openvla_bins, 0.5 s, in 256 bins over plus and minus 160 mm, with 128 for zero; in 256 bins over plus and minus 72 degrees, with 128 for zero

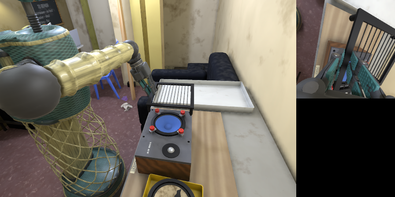R 16 -40 854, 45 78 43, 87 -26 -43, 17. Base. Camera 1551, -8 -83 -56

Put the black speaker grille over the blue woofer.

109 185 71 128 128 128 0 128 128 128
